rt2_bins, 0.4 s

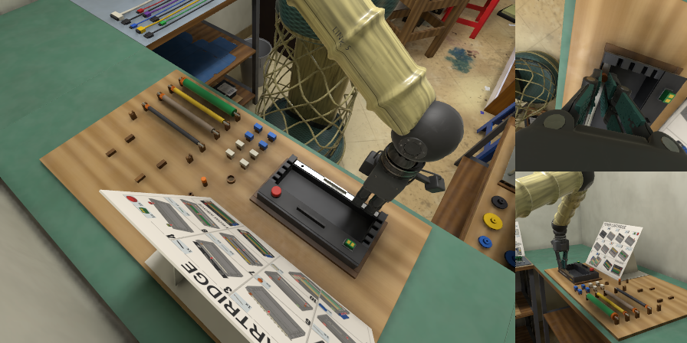R 651 375 66, 0 1 -100, 99 -14 -1, 11. Camera 986 290 585, -45 -26 -85, -51 86 1

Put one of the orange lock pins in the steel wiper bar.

0 128 128 125 127 127 128 255
